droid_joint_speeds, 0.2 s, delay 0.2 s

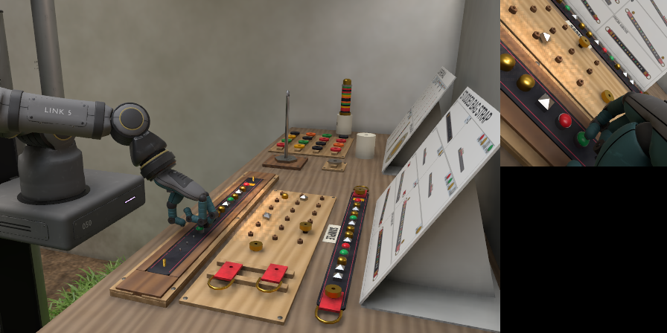R joints 97 73 93 136 -104 52 49, 434 -73 801, 1 0 -100, 100 1 1, 14, tips 14 20 91, 15 57 88, 5 36 62. Torso joints 434. Base. Camera 778 -741 1140, -32 91 -28, 94 33 1

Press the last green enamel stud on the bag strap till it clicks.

[0.06, -0.07, 0.24, -0.03, 0.28, 0.09, -0.12, 0.79, 0.000, 0.000, 0.000, 0.000, 0.009, 0.008, 0.000, 0.000, 0.000, 0.000, 0.000, 0.000, 0.00]
